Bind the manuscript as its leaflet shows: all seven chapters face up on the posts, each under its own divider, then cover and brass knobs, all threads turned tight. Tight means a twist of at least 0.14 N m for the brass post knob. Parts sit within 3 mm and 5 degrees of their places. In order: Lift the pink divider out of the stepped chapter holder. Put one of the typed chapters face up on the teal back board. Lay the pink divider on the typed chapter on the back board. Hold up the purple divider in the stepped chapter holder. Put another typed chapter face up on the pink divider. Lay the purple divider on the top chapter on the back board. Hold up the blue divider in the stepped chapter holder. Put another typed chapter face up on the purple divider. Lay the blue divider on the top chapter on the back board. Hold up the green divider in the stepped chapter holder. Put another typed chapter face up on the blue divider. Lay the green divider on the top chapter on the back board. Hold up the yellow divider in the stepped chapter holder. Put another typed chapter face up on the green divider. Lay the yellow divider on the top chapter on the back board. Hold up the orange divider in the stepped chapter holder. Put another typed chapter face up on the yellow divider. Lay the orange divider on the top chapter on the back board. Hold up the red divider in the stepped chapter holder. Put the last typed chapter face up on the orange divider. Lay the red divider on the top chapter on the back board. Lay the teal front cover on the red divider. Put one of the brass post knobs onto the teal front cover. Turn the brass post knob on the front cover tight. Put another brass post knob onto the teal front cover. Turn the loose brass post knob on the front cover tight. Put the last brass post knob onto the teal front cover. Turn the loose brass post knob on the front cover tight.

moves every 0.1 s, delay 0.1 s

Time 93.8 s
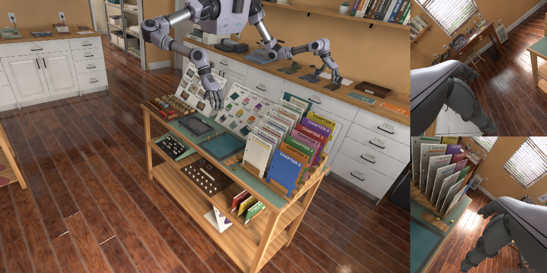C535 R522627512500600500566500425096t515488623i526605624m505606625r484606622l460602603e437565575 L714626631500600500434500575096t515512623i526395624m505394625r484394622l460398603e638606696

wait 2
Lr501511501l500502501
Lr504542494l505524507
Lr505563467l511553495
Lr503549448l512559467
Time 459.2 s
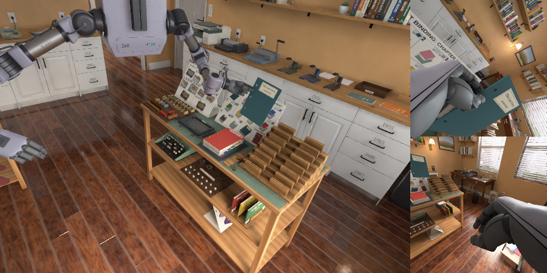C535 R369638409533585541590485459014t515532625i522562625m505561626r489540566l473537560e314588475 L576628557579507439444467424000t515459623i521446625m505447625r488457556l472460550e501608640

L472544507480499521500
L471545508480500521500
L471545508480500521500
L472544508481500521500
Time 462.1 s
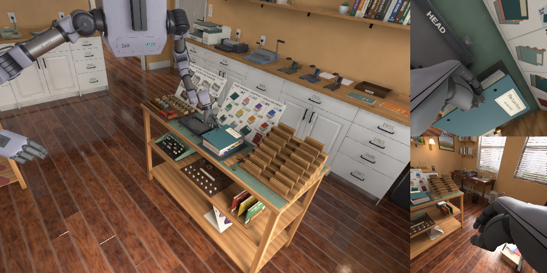C535 R369638410533585541590485460014t515532625i522562625m505561626r489540566l473537560e314588475 L540698567565534432524406475000t514460624i521445625m505445626r488457556l472460550e470614642

Li500499500m500499500
Lt500503500i500498500m500498500
Lt500504499i500497500m500497499
Lt500503500
Lm500498500r500501503l500501503
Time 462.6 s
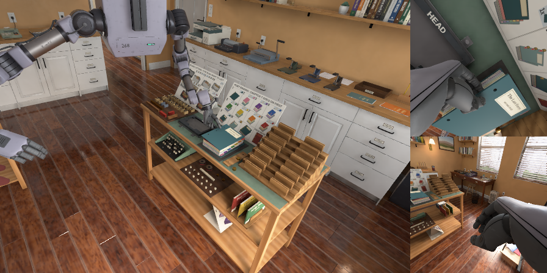C535 R369638410533585541590485459014t515532625i522562625m505561626r489540566l473537560e314588475 L540698567565534432524406475005t514463624i521443625m505443625r488457556l472460550e470614642

Lr500501505l501502505
Lr500501505l501502506
L499500501t501500500i500499500r500501506l500501505
L496500505r500501505l500500504
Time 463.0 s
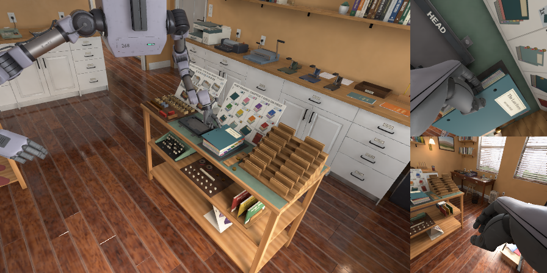C535 R369638410533585541590485459014t515532625i522562625m505561626r489540566l473537560e314588475 L540698567565534432524406475010t514465624i521441625m505441625r488459560l473462555e470614642

L492500509r500501504
L488499512
L487496512t500503500i500497500m500497500
L490486508499498501500t500507500i501494500m500494500
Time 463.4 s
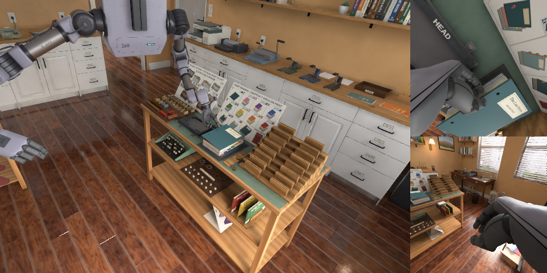C535 R369638410533585541590485459014t515532625i522562625m505561626r489540566l473537560e314588475 L537698571565534432524406475010t515465624i522440625m505441625r489460566l473462559e468611644

L494478503498493502500t500510500i501491500m500491500
L495481498495483505500t500511500i501490500m500489500
L492488494491471508500t500511500i501489500m500489500
L488492489488460511500t500511500i501489500m500489500
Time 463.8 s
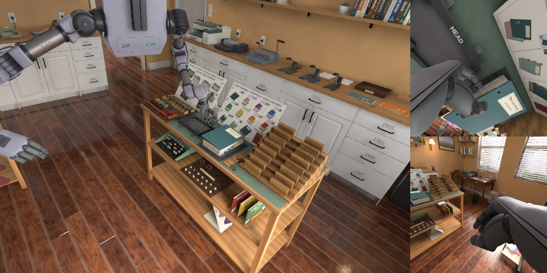C535 R370638410533585541590485459014t515532625i522562625m505561626r489540566l473537560e314588475 L534691573571535439530406481029t515475624i522431625m505431625r489460566l473462559e466607648

L488493487486454512500t500511500i501489500m500489500
L490493488485454511500t500511500i501490500m500489500
L492493489484455510500t500511500i501490500m500489500
L493494490483454509500t500511500i501490500m500490500
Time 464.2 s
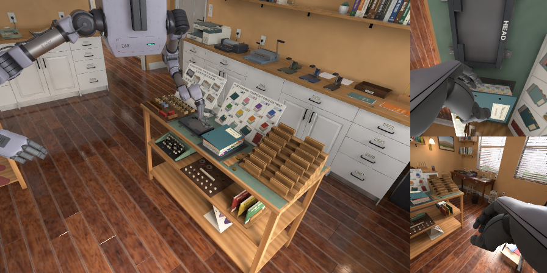C535 R369638409533585541590485459014t515532625i522562625m505561626r489540566l473537560e314588475 L530688570590541483544413523057t515489624i524417625m505417625r489460566l473462559e452615638

L494494490482452508500
L497495491481451506500
L499496493480449505500
L501498495480449504500
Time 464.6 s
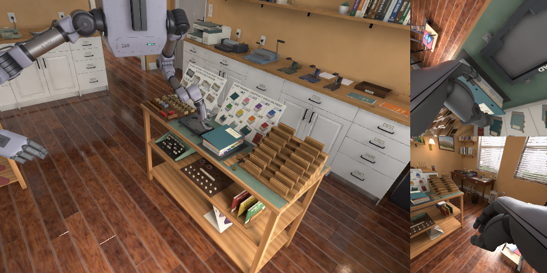C535 R369638409533585541590485459014t515532625i522562625m505561626r489540566l473537560e314588475 L527686568579553531521430568077t515499624i525407625m505407625r489460566l473462559e447622626

L502498496479448502500
L503499497479449500500
L504500498479450499500
L504500499478450497500
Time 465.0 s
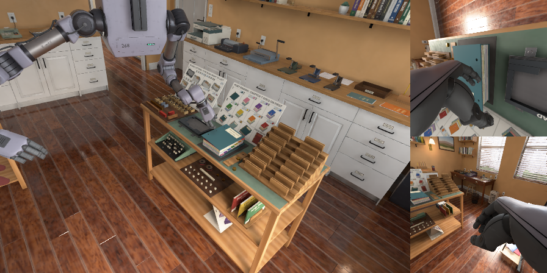C535 R369638409533585541590485459014t515532625i522562625m505561626r489540566l473537560e314588475 L526686568541570558465453581078t515500624i525407625m505407625r489460566l473462559e450627620

L502500499478449495500
L499502499477449494500
L498503498478450493500
L497503498480454492500
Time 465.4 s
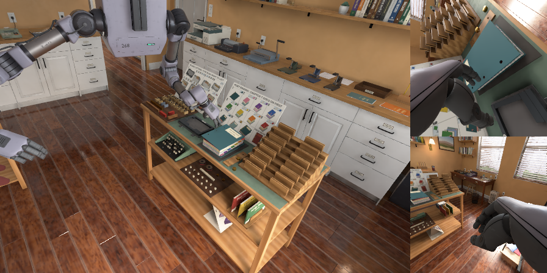C535 R369638409533585541590485459014t515532625i522562625m505561626r489540566l473537560e314588475 L526687567504587548414479546078t515500624i525407625m505407625r489460566l473462559e453629618

L495504496481456490500
L493505496480455489500
L492505496479454487500
L491506496480453486500
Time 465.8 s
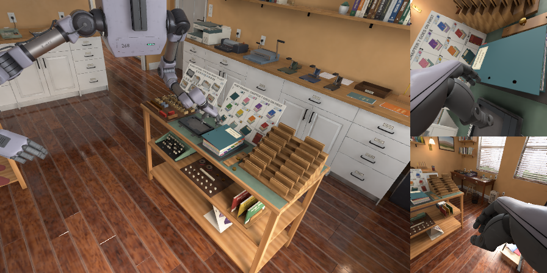C535 R369638409533585541590485459014t515532625i522562625m505561626r489540566l473537560e314588475 L523689564493598519401496486078t515500624i525407625m505407625r489460566l473462559e450629614

L491507495482457487500
L494510494485466489500
L498512495490477492500
L501514496495489496500
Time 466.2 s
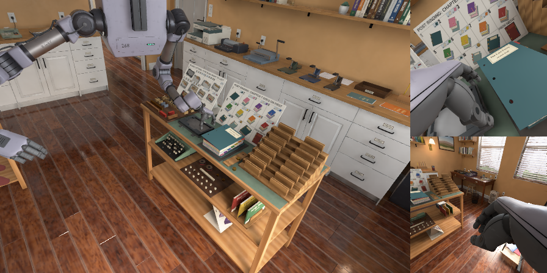C535 R369638409533585541590485459014t515532625i522562625m505561626r489540566l473537560e314588475 L521692561508599492426501432078t515500624i525407625m505407625r489460566l473462559e444630608

L502514496
L502509497500499500500
L501503499
hold
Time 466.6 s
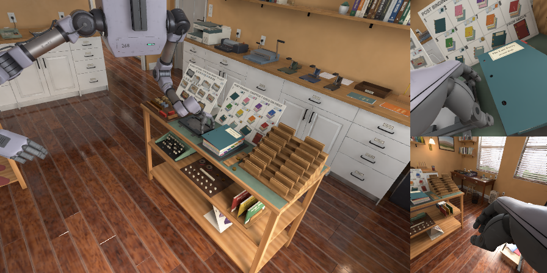C535 R369638410533585541590485459014t515532625i522562625m505561626r489540566l473537560e314588475 L521698560513599489434500425078t515500624i525407625m505407625r489460566l473462559e445631605

hold
hold
L502500499
L503500497
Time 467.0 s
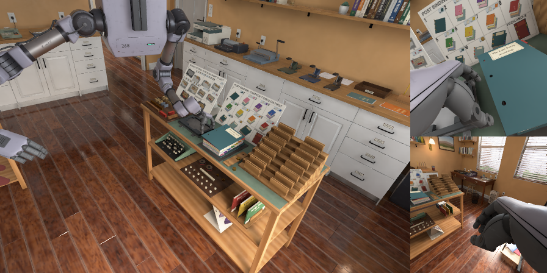C535 R369638410533585541590485459014t515532625i522562625m505561626r489540566l473537560e314588475 L521698560513599489434500425078t515500624i525407625m505407625r489460566l473462559e445631605

L504500496
L504500496500501501500
L504500496
L504500496
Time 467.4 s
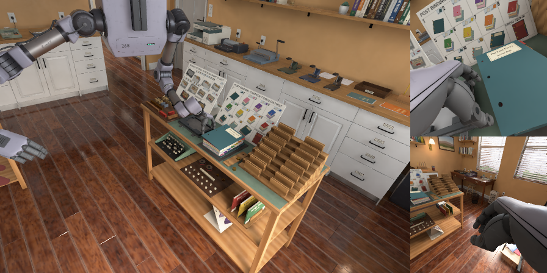C535 R369638409533585541590485459014t515532625i522562625m505561626r489540566l473537560e314588475 L523698558512599489433500425078t515500624i525407625m505407625r489460566l473462559e447632604

L504500496
L504500496
L504499496
L503499496
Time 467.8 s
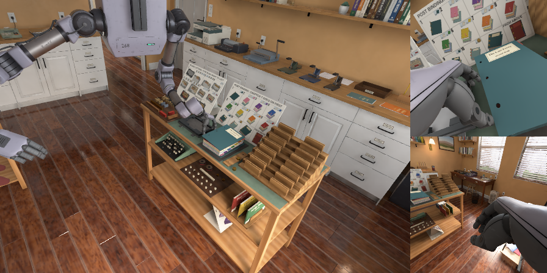C535 R369638410533585541590485459014t515532625i522562625m505561626r489540566l473537560e314588475 L524698557512599489433500426078t515500624i525407625m505407625r489460566l473462559e449633603

L503500496
hold
L501500499
hold
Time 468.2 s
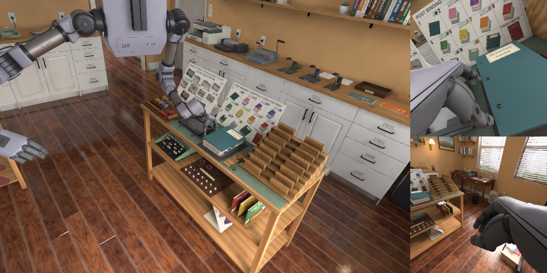C535 R369638409533585541590485459014t515532625i522562625m505561626r489540566l473537560e314588475 L526698555512599489433500426078t515500624i525407625m505407625r489460566l473462559e450634602

L499500501
L499500502
L498500502
L498500502
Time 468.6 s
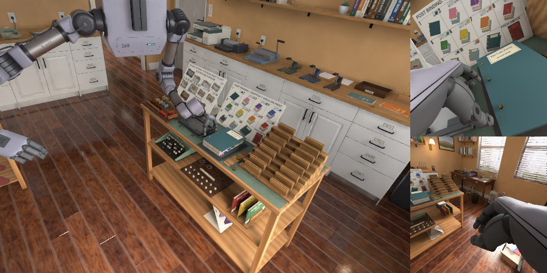C535 R369638410533585541590485459014t515532625i522562625m505561626r489540566l473537560e314588475 L525698556512599489433500426078t515500624i525407625m505407625r489460566l473462559e450634602

hold
hold
hold
L498494502
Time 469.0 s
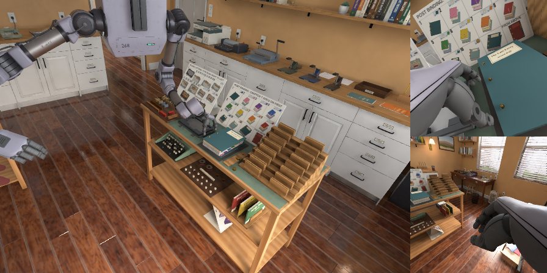C535 R369638410533585541590485459014t515532625i522562625m505561626r489540566l473537560e314588475 L525698556512599489433500426078t515500624i525407625m505407625r489460566l473462559e449633602

L496487505
L497478508501501501500
L503472509503502503500
L517469508506505505500
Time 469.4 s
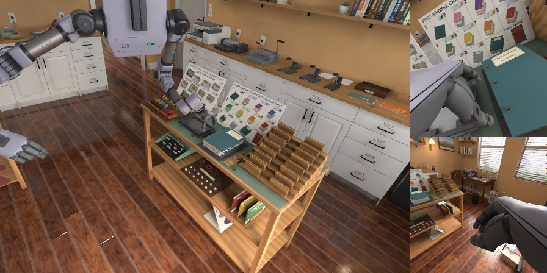C535 R369638410533585541590485459014t515532625i522562625m505561626r489540566l473537560e314588475 L524691559511599490432500426078t515500624i525407625m505407625r489460566l473462559e447632604

L529471506508507507500
L528477503507506507500
L519485502505504505500
L507493501
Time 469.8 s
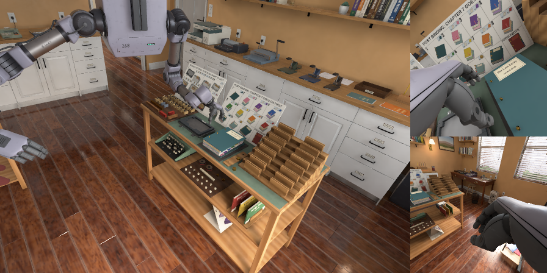C535 R370638410533585541590485459014t515532625i522562625m505561626r489540566l473537560e314588475 L533680561502600498427500432078t515500624i525407625m505407625r489460566l473462559e460634607

L502498500501501501500
hold
hold
hold
Lt500501501i500498501m500505500
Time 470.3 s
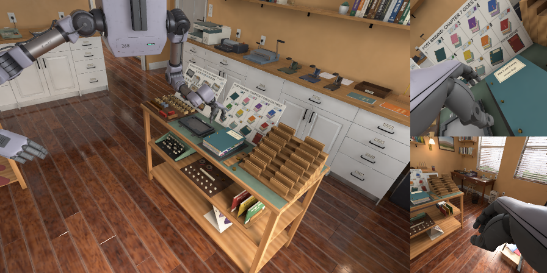C535 R369638410533585541590485459014t515532625i522562625m505561626r489540566l473537560e314588475 L534679561500600500426500433078t515500624i525407625m505407625r489460566l473462559e464634607

Lt500505501i501494501m500525492
Lt500509500i501491500m500541474
Lt500510498i501492499m500540460
Lm500522461
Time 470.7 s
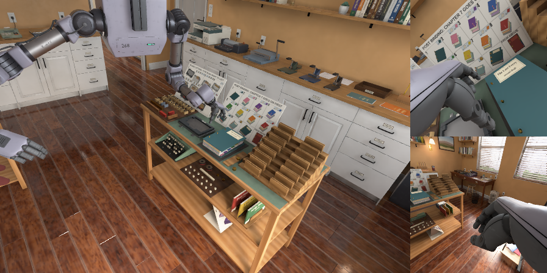C535 R369638410533585541590485459014t515532625i522562625m505561626r489540566l473537560e314588475 L534679561500600500426500433072t515507624i526398626m505443607r489460566l473462559e463634607

Li500498499
hold
Li500499500m500501497
hold
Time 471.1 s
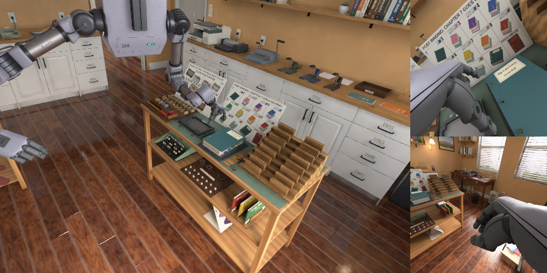C535 R369638410533585541590485459014t515532625i522562625m505561626r489540566l473537560e314588475 L534679561500600500426500433071t515512623i526396624m505456576r489460566l473462559e463634607

Lm500500499
hold
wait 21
L505500494500501500500t500493501i499504501
L511499485t500490501i499508501
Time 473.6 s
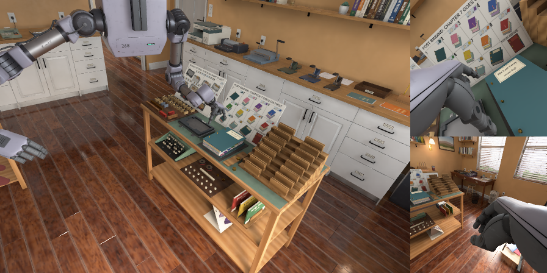C535 R369638410533585541590485459014t515532625i522562625m505561626r489540566l473537560e314588475 L534679561500600500426500433071t515512623i526395625m505456574r489460566l473462559e463634607

L520498472500503500500t500488501i499510501
L528497460500504500500t500489498i499510500
L533496452500504500500t500489493i499510497
L536496448500505500500t500489489i499510492
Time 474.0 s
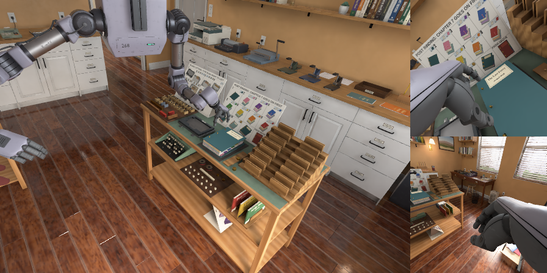C535 R369638410533585541590485459014t515532625i522562625m505561626r489540566l473537560e314588475 L542679551500600500423500436052t515498624i525407626m505456574r489460566l473462559e470637597

L537496447500505500500t501490487i500509488
L536496448500505500500t501490491i500509487
L534496450499505499500t500490495i499509492
L530496456499505499500t499495499i499509497
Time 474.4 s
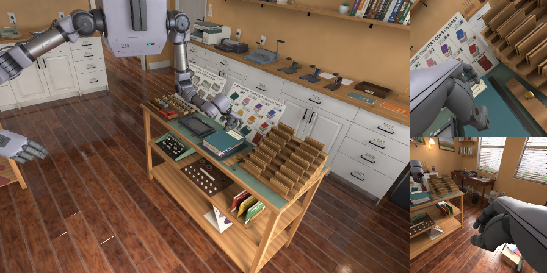C535 R369638410533585541590485459014t515532625i522562625m505561626r489540566l473537560e314588475 L557677528499600501419500441030t516484610i524421613m505456574r489460566l473462559e483638575

L523497466t500497499i500503499
L515498479500502500500t500498500i500504500
L507500490t501496499i500505498m500500499
Lt500501500i500501500m500501500
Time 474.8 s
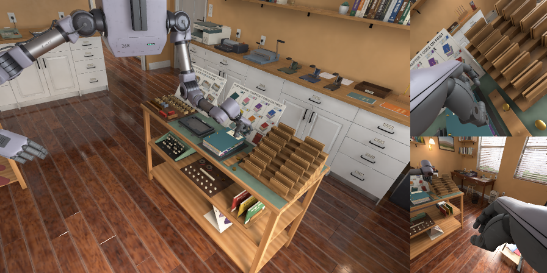C535 R370638409533585541590485460014t515532625i522562625m505561626r489540566l473537560e314588475 L566676513500600500416500445020t515478608i523429610m505456574r489460566l473462559e491634561

Lt500501500i500501500m500500501
Lt500495499i499507498m500500499r500500499l500500499
L500501500t500499500i500500501m500499500r500500501l500500501
L500507500i500498501r500500501l500500501
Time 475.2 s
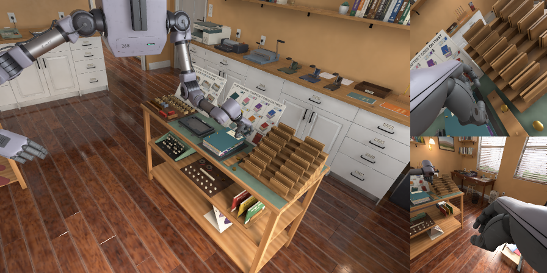C535 R369638410533585541590485460014t515532625i522562625m505561626r489540566l473537560e314588475 L567676513500600500416500446016t516476608i523433609m505457574r489460566l473462559e492634560

L500515500
L500528499
L500540497
L500546497
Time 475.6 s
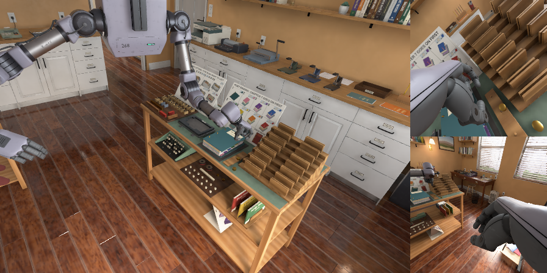C535 R369638410533585541590485459014t515532625i522562625m505561626r489540566l473537560e314588475 L567682512500600500416500446018t515476608i523431610m505456574r489460566l473462560e491634560

L500546498499500499500
L500535498
L500521498
L501509499
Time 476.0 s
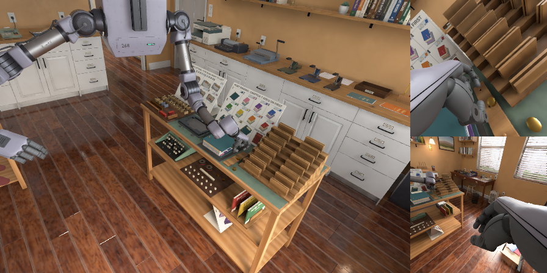C535 R369638410533585541590485460014t515532625i522562625m505561626r489540566l473537560e314588475 L567700511500600500416500446018t515476608i523431610m505456574r489460566l473462560e492633557

hold
L500500501
hold
L500502500
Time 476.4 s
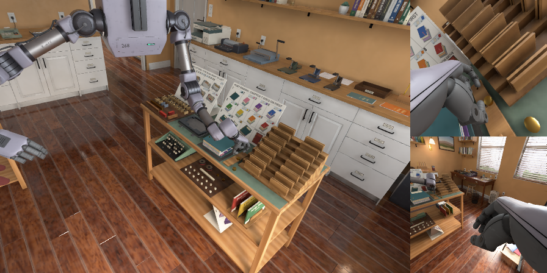C535 R369638410533585541590485460014t515532625i522562625m505561626r489540566l473537560e314588475 L567702511500600500416500446018t515476608i523431610m505456574r489460566l473462560e492633556

L500508500
L500516500500500501500
L500522500
L500523500
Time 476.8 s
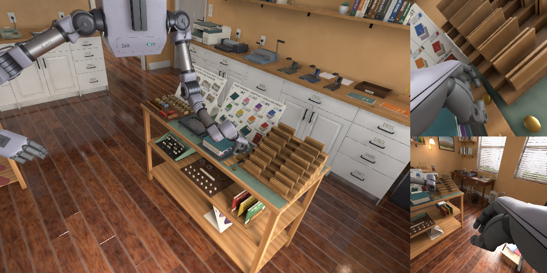C535 R369638410533585541590485459014t515532625i522562625m505561626r489540566l473537560e314588475 L567705511500600500416500446018t515476608i523431610m505456574r489460566l473462560e493632555

L500518500
L500511499
hold
L500501500
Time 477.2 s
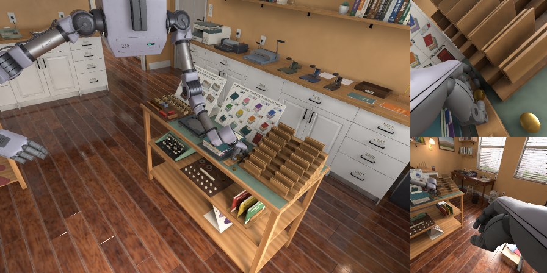C535 R369638410533585541590485459014t515532625i522562625m505561626r489540566l473537560e314588475 L567713511499600500416499446018t515476608i523431610m505456574r489460566l473462560e495630551

hold
Lt500498500i500502500
Lt500495500i500505500
hold
Li500505500
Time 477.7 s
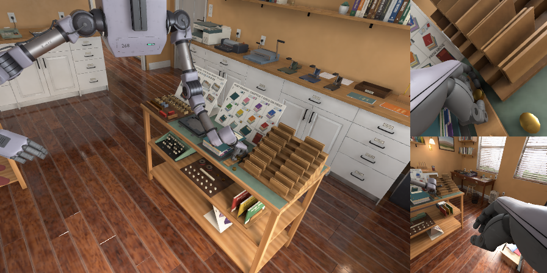C535 R369638410533585541590485459014t515532625i522562625m505561626r489540566l473537560e314588475 L567714511500600500416500446015t516474608i523433609m505456574r489460566l473462560e495630551

Li500505500
Lt500499500i500505500
Lt500501499i500501499r500500499
Lt501497498i500503498m500501498r500500498l500500498
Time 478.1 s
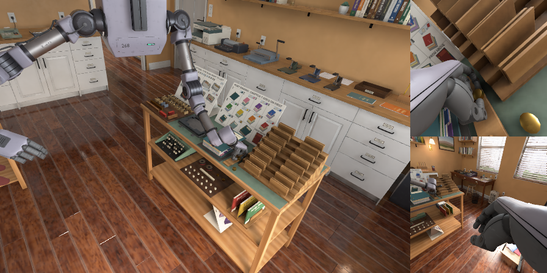C535 R370638410533585541590485459014t515532625i522562625m505561626r489540566l473537560e314588475 L567714511500600500416500446010t515472609i522439610m505456574r489460566l473462560e495630551

Lt501493497i500505496m500500497r500500497
Li500506497m500500497r500500497l500500497
Lt501492498i500507497m500500497r500500497
Lm500500497r500500497l500500498
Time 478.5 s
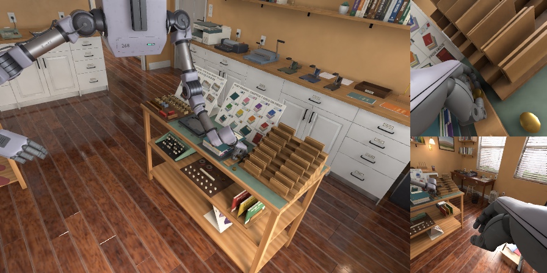C535 R369638410533585541590485459014t515532625i522562625m505561626r489540566l473537560e314588475 L567714511500600500416499446008t515470607i522440608m505456571r489460563l473462558e495630551

Li499507498m500500497r500500497l500500498
Li499508497m500500497r500500497l500500498
Lm500500497r500499497l500500498
L500498500
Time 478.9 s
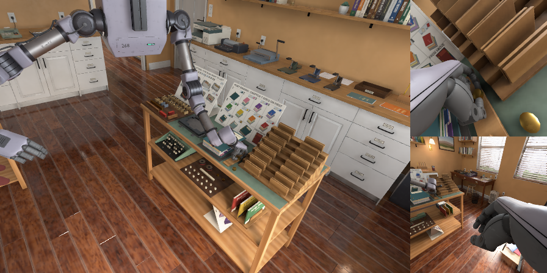C535 R369638410533585541590485459014t515532625i522562625m505561626r489540566l473537560e314588475 L567714511500600500416499446007t515470608i522440609m505456568r489460560l473462555e495630551

L500493500m500500497r500499498l500499498
L500484500
L500471500501500500500
L499460502m500499498r500499499l500499498
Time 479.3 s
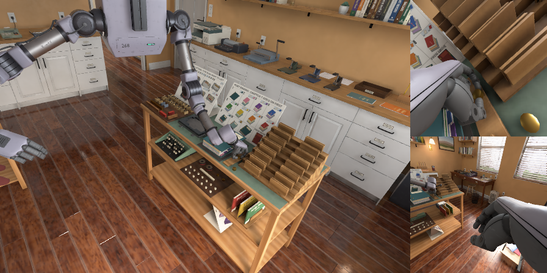C535 R369638409533585541590485459014t515532625i522562625m505561626r489540566l473537560e314588475 L567711511500600500416499446007t515470608i522440609m505456564r488459557l473461553e494631553

L494462507500498500500
L488472516500495500500
L479486530501491500500
L471497541501487500500
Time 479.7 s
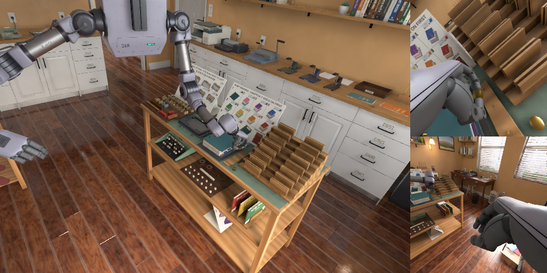C535 R370638409533585541590485460014t515532625i522562625m505561626r489540566l473537560e314588475 L566697513500600500417500444007t515470608i522440609m505455562r488458556l472460551e490634560

L466503548501485501500
L464504551500484501500
L465503550500484500500
L465503550501484500500
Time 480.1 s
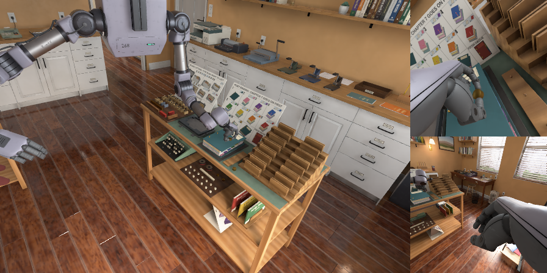C535 R369638409533585541590485459014t515532625i522562625m505561626r489540566l473537560e314588475 L552695533500600500431500428007t515470608i522440609m505455562r488458556l472460551e480638576

L467504547501485501500
L471503542501487501500
L479502531501490500500
L486502521501494500500
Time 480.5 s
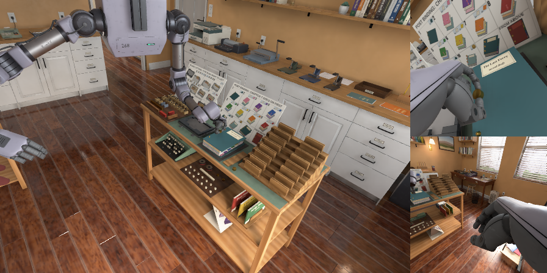C535 R369638410533585541590485459014t515532625i522562625m505561626r489540566l473537560e314588475 L539696553500600500447500415007t515470608i522440609m505455562r488458556l472460551e471638591

L494501509500497500500
L498500503
hold
hold
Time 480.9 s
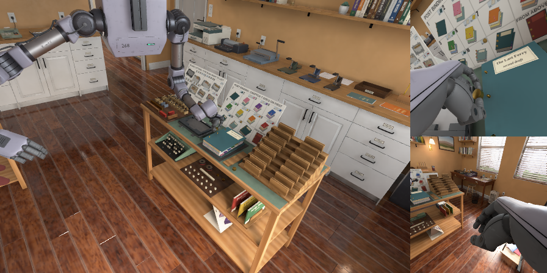C535 R369638410533585541590485459014t515532625i522562625m505561626r489540566l473537560e314588475 L535696558500600500453500412007t515470608i522440609m505455562r488458556l472460551e469638596

L503503499501500501500
L506505498
L507507497
L506508498
